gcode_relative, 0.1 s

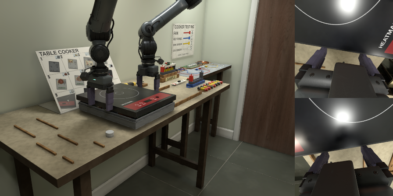R 446 -89 872, 0 -2 -100, 99 -16 1, 94. L 500 225 874, 1 2 -100, -99 16 -1, 94. Base. Camera -86 944 1195, 44 -85 -30, -89 -46 2

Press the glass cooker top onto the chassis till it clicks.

T1 G91 G1 X0.7 Y0.0 Z-3.7
T2 G91 G1 X0.5 Y0.1 Z-3.4 A0.0 B0.0 C0.0 S94.0
